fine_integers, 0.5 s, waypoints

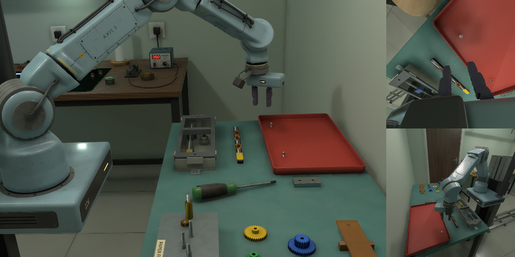R 602 349 96, 3 4 -100, 90 -43 1, 30. Base. Camera 481 -853 498, -6 93 -37, 100 4 -5
60178,34923,9625,-26361,-16699,-761,2971,0,0,0

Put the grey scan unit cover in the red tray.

49106,29539,9981,-30066,-7950,-1793,2971,3,-2,0
